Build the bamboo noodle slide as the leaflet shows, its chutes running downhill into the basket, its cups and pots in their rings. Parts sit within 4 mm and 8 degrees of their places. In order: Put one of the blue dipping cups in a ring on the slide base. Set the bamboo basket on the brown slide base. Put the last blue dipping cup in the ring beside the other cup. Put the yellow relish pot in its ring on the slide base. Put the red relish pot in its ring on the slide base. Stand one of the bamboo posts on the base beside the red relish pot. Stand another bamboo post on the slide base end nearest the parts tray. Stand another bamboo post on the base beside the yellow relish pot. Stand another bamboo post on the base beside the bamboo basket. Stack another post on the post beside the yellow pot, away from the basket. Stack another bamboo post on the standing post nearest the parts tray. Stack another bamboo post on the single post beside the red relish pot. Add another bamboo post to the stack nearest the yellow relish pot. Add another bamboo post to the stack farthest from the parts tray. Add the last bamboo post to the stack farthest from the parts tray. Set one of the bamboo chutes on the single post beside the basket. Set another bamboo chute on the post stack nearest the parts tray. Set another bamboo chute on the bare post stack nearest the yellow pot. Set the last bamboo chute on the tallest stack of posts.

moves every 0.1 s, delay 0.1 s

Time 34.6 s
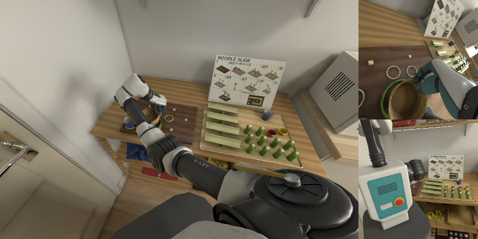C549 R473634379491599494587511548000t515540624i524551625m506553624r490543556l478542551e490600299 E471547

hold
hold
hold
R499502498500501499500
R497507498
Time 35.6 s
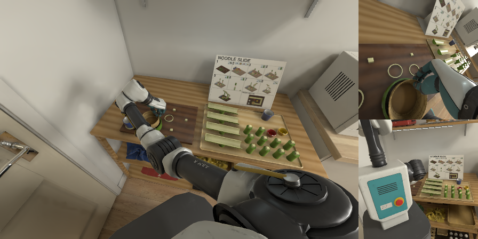C549 R472641379493600495588509547000t515540624i524551625m506553624r490543556l478542551e490601298 E471547

R500511499
R499507499500500500500
R500504498
hold
R500499499
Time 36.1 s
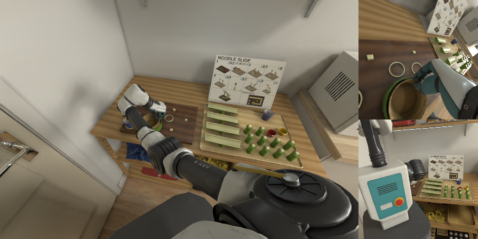C549 R472646379493600495588509547000t515540624i524551625m506553624r490543556l478542551e491602298 E471547

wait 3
Rt502508497i499495498m500497499
Rt500499500i500499500m500499500
Rt500498500i500502500m500502500
Rt500496500i500504500m500504500
Rt500490500i501512501m500512500r500499502l500499501
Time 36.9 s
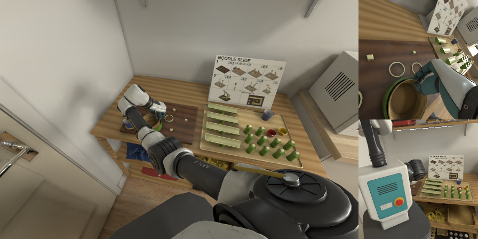C549 R472646379493600495588509547000t515538624i524552625m506554625r490543556l478542551e491602298 E471547

Rt500478500i501524500m500522500r500497503l501498505
Rt500470500i500528500m500528501r500498506l500499504
Rt500474500i499525500m500524501r500499504l501498504
Rt500485500i499516500m500516500l500499504
Rr500500502l501499504
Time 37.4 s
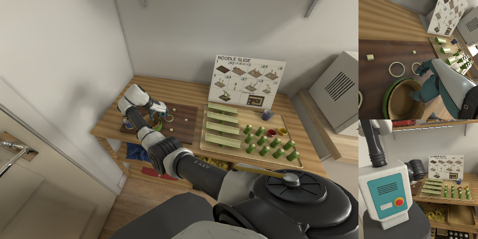C549 R472646379493600495588509547060t515508625i524583626m506584626r490540561l478540555e491602298 E471547

Rr500500502
Rr500500502
Rr500500502l500500501
R500497498r500500502
R500494498r500500502
R500488498
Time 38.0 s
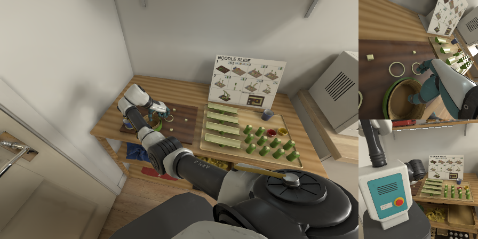C549 R472646379493600495588509547074t515502625i524591626m506592625r490540565l479539559e491602298 E471547

R505482499
R515478500
R530482502
R545489503500500499500
R555496503
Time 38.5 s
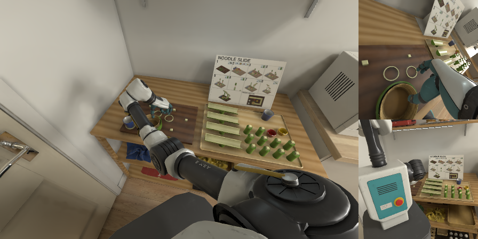C549 R476639379493600495588509547074t515502625i524591626m506592625r490540566l479539560e493604298 E471547

R558499503501500499500
R558499503501500499500
R557498504
R557498504
R557498504500500499500
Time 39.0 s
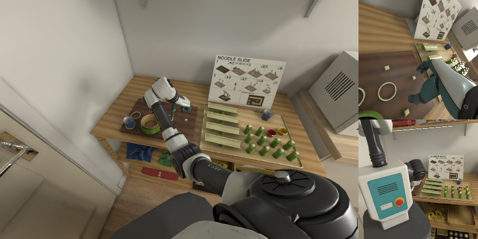C549 R505638382494600496588507547074t515502625i524591626m506592625r490540566l479539560e510614299 E471547

R558498503501500498500
R558498503
R557498503
R558498504
R557498504501500499500
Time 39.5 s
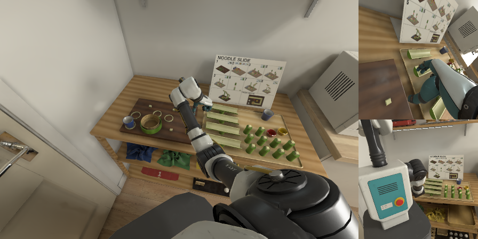C549 R534638384495600497588506548074t515502625i524591626m506592625r490540566l479539560e533618301 E471547

R557498504
R557498503
R558498503501500499500
R558498503
R557497504501500499500
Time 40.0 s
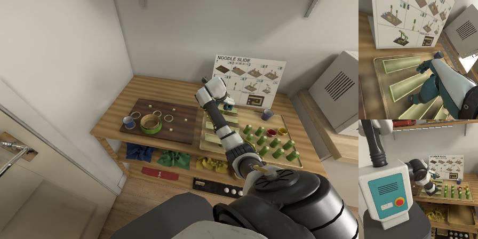C549 R563638387496600498588504548074t515502625i524591626m506592625r490540566l479539560e560614301 E471547

R557497504
R557498504501500499500
R557498503
R557497503501500498500
R558497504
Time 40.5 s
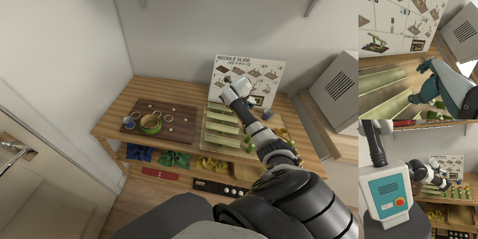C549 R591638389497600498588503548074t515502625i524591626m506592625r490540566l479539560e583603298 E471547

R557498504
R557498504
R556498503501500499500
R553498503
R546498502
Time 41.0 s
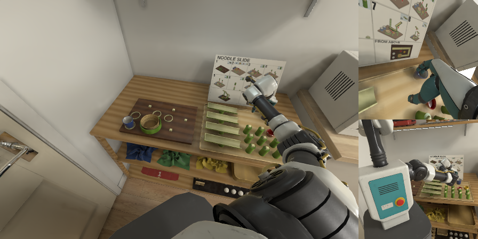C549 R617638392498600499588502548074t515502625i524591626m506592625r490540566l479539560e593591298 E471547

R535498501501500499500
R523499500
R513499499
R504498499
hold
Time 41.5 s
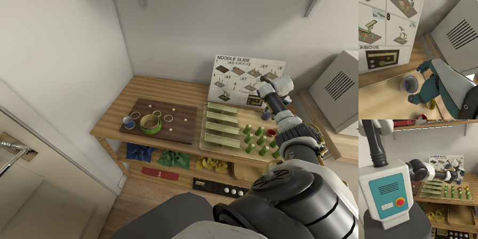C549 R637638393499600500588501548074t515502625i524591626m506592625r490540566l479539560e590588302 E471547

hold
hold
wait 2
R498497497
hold
hold
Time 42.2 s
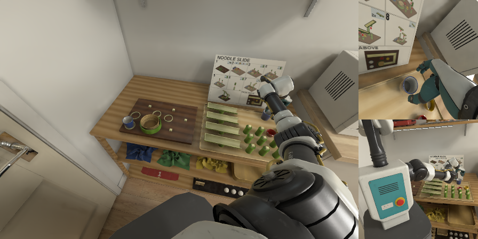C549 R637638393500600500588500548074t515502625i524591626m506592625r490540566l479539560e590589303 E471547

hold
R499506498t500504500i500497500m500495500
R499515498
R499522497i500497500m500495500
R500522498t500503500i500497500m500495500
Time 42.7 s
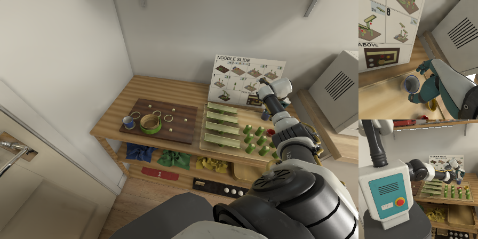C549 R637642393500600500588500548067t515506625i524588626m506587625r490540566l479539560e589590303 E471547

R500518498t500503500i500497500m500495500
R498514498t500503500i500497500m500495500
R498506497t500503500i500496500m500495500
Rt500503500m500495500
Rt500504500i500496500m500495500
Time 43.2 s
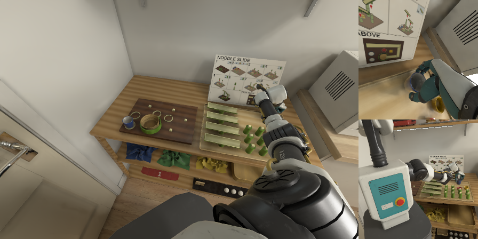C549 R637651393499600500588501548057t515510625i524583626m506580625r490540566l479539560e584593306 E471547

Rt500504500i500496500m500495500
R499497498t500499500i500496500m501500500
Ri500495500m500501500
Ri500495500
Ri500494500
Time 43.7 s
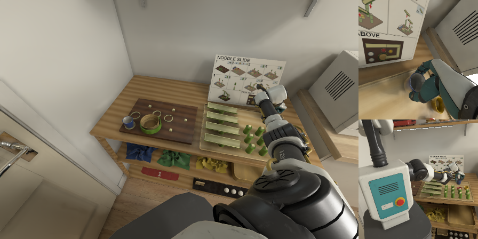C549 R637650393500600500588500548053t515510625i524577626m507578626r490540566l479539560e584593306 E471547

R499492497t500502500i500498500m500499500
R497486497t500507499i500497499m500496499r500500499l500500499
R493480498501498500500t501512499i499496499m500495499r500500497l501500497
R485479497500496500500t501513499i499494499m500495499
R471480498500492500500t501513499i499492499m500493499r500500497l501501497
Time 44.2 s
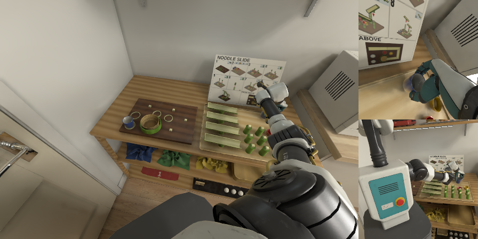C549 R636647393500600500587500549050t515511624i524575626m506577625r490540565l479539558e587592303 E471547

R457484498500489500500r500500497l501500497
R446488498500486500500l500500498
R441488497500484500500r500500497l500500498
R439488498500484501500
R440488499500484501500r500501497l500501498
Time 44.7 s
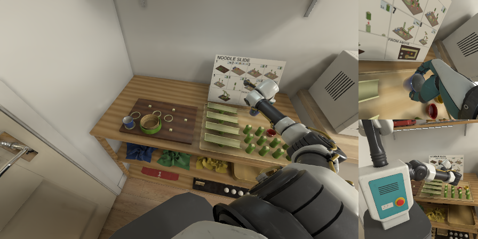C549 R612640393501600500575499567049t515511624i524575626m506576625r491540560l479539554e597589294 E471547

R439489499500484501500
R440491499500483500500
R439492499500483500500r499501498l500501499
R439493499500483500500
R438494499499484501500
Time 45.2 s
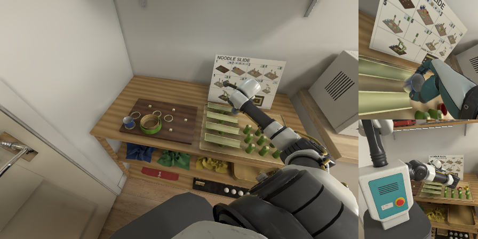C549 R583636393500600500553499585049t515511624i524575626m506576625r490542557l479541552e594595293 E471547

R439494499499484501500
R439495500500484501500t500513499r500502499l500501499
R439496499500483500500
R438497499500483500500
R439497499500483500500
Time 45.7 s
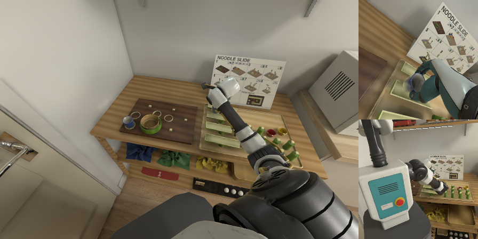C549 R553634392500600500527500596049t515511624i524575626m506576625r490543556l478542551e575610296 E471547

R439497499501484500500
R439497499500484500500
R439497498500484501500
R440497499500483501500
R440497498500483500500
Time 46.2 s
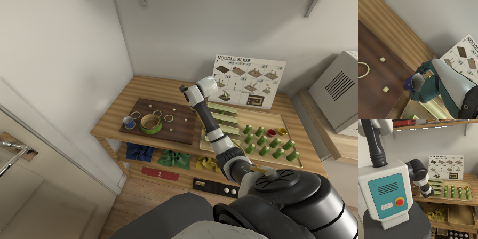C549 R523634392500600500500500600049t515511624i524575626m506576625r490543555l478542551e549619299 E471547

R440496499500484500500
R439496498500484500500
R440497499501484501500
R439497498501483501500
R440497498500484500500
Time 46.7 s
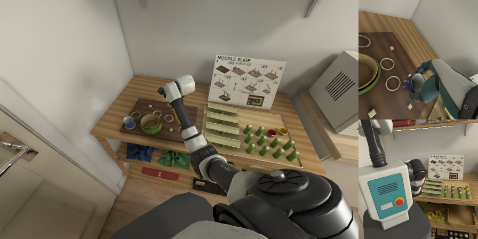C549 R494633392500600500472500596049t515511624i524575626m506576625r490543555l478542551e524618300 E471547

R439496498500484500500
R439496499500484500500
R440497498501483500500
R440497498501483501500
R440499498500484501500
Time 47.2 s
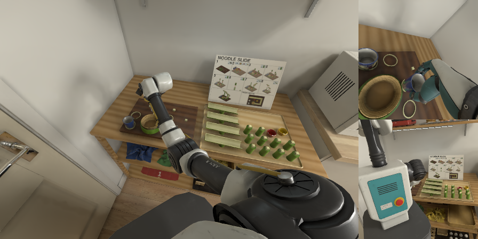C549 R464632392500600500446500584049t515511624i524575626m506576625r490543555l478542551e505609302 E471547

R442499499500485501500
R447499498500486500500
R457499498501488500500
R469499499501492501500
R480499499501495501500
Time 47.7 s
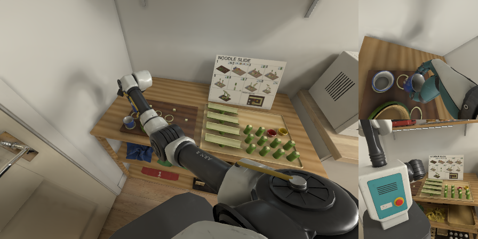C549 R438633392500600499427501568049t515511624i524575626m506576625r490543555l478542551e492595306 E471547

R490498499
R496497498500499500500
hold
hold
hold
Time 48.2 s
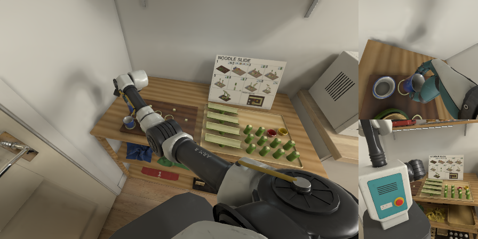C549 R434633392500600500425500566049t515511624i524575626m506576625r490543555l478542551e490590307 E471547

hold
R501498499
hold
R501499499
hold
Rt502513499
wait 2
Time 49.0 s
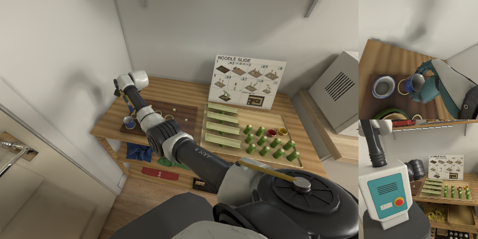C549 R435633392500600500425500566049t515511624i524575626m506576625r490543555l478542551e490590307 E471547

R499504499502500499500
R499510499503500498500
R498516498504500497500
R498517498504500497500
R498518497
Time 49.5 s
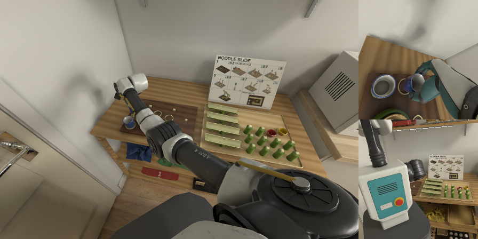C549 R435637392502600503425500566049t516511624i524575626m506576625r490543555l478542551e490591306 E471547

R499516498
R500513499t499513499
R501509499
R500506498
R500504498
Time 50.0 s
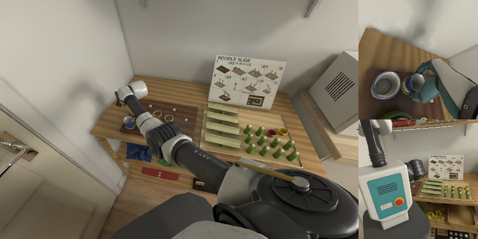C549 R434645392504600505425500566049t515511624i524575626m506576625r490543555l478542551e489592306 E471547

hold
hold
Rt501510499i500495499m500496499
Rt500503500i500498500m500499500
Rt500499500i500501500m500501500
Rt500497500i500503500m500503500
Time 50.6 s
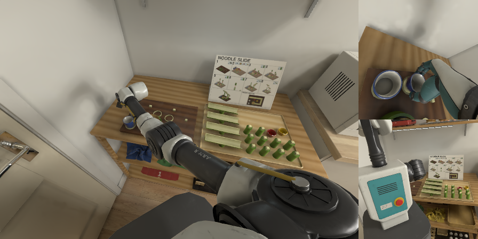C549 R434647392504600505425499566049t515511624i524575626m506576625r490543555l478542551e489592306 E471547

Rt500495500i500505500m500505500
Rt500491500i499514500m500512500r500498504l500498504
Rt500496500i499511500m500510500l500499503
Rt501500500m500506500r500498507l501498506
Rt500502500r500499504l501500503
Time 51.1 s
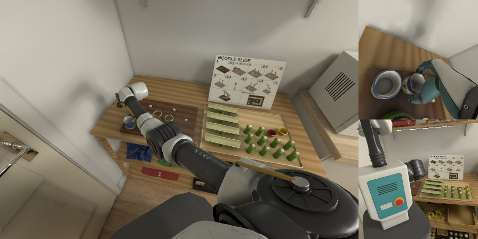C549 R434647392504600505425500566069t515503625i524587626m506587626r490542559l478541553e490592306 E471547

Rt500502500l500500503
R499496498r500500502l500500502
R499491498r500500502
R500485498r500500502
R503477499500499500500r500500502l501500501
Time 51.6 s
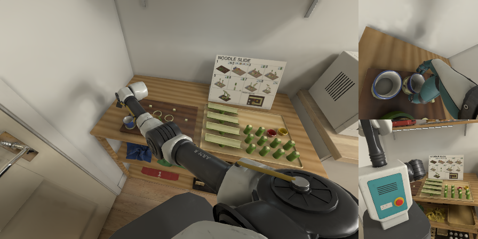C549 R434646392504600505425500566068t515505624i523589626m506588625r490541564l478540558e489592306 E471547

R509473500500497500500
R524479503499492500500
R540491504498488501500l500499501
R550501506498485501500
R551505506498484501500
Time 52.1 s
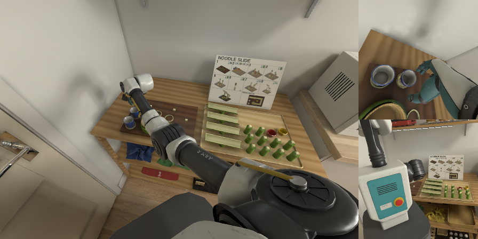C549 R443637393503600504419500559068t515505624i523589626m506588625r490541566l479540559e495595307 E471547

R546505505497485501500
R538504504497488501500
R529503503498491501500
R520502501499493500500
R511500500
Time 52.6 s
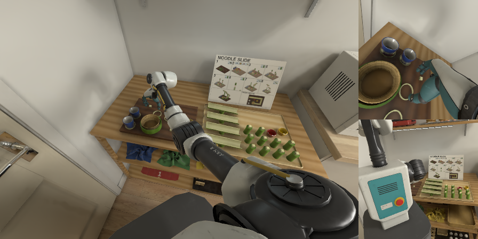C549 R463640396500600501408500539068t515505624i523589626m506588625r490541566l479539560e509599313 E471547

R504498499500499500500
hold
hold
hold
B500499498
B500497491
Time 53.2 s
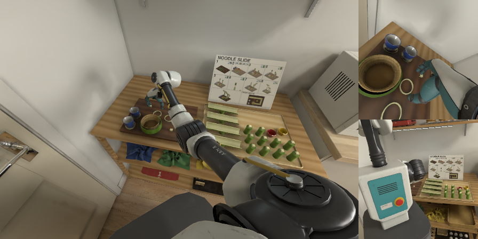C549 R466641396500600500407500536068t515505624i523589626m506588625r490541566l479539560e512599314 E471547

B500494480
B500490468
B500487458
B500484449
B500482441
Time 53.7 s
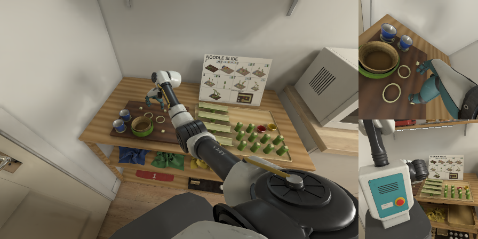C549 R467641397500600500407500536068t515505624i523589626m506588625r490541566l479539560e512599315 E471547

R499498498 B499479433
B499478427
B499476422
B499475418
B499474417
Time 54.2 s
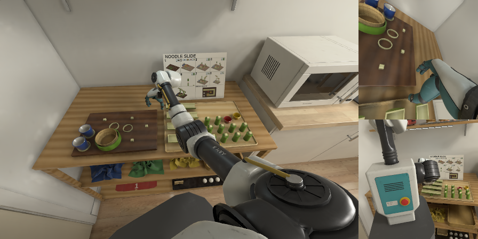C549 R467641396500600500407500536068t515505624i523589626m506588625r490541566l479539560e512599314 E471547

B499474416
B499475418
B498476420
B498477424
B499478431
